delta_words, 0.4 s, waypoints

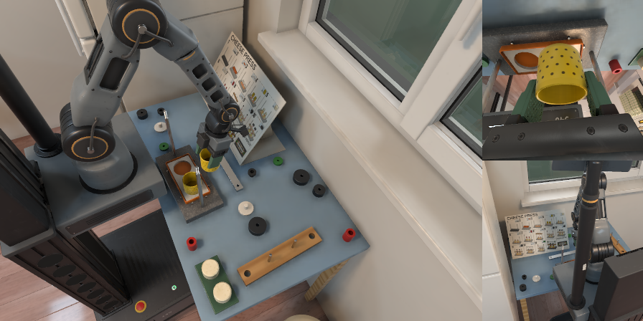R -79 799 591, -27 94 -20, 59 -1 -81, 58. Base. Camera 965, 2 81 59, 100 -3 0

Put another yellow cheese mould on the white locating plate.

R left 71 down 7 away 27 cw 21 close 9 B500500500
